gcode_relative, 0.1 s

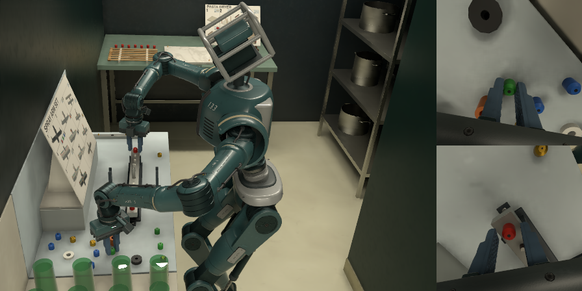R 393 -173 76, -1 -1 -100, -93 37 0, 32. L 447 342 17, -1 0 -100, 86 51 -1, 17. Base. Camera 311 1460 1043, -13 -86 -50, -99 12 6

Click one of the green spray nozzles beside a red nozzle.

T1 G91 G1 X0.5 Y0.1 Z3.2
T2 G91 G1 X-0.4 Y-1.0 Z4.1 A0.0 B0.0 C0.0 S0.0
